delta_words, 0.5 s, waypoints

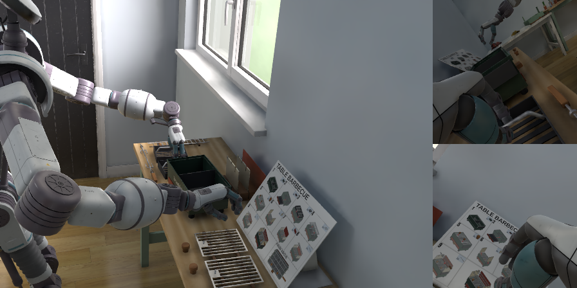R 104 867 1287, 57 79 22, 74 -61 29, 24, tips 22 36 153, 30 80 155, 6 81 155. L -117 996 1885, 11 96 -26, -37 28 89, 1, tips 21 -46 153, 30 -67 154, 6 -68 154. Base. Camera 1053, 3 43 90, 100 -7 0

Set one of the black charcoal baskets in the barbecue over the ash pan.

R right 0t500500500i500500500m500500500 L up 19 tipaway 0 close 1t503477491i499514494m500507497 B500500500
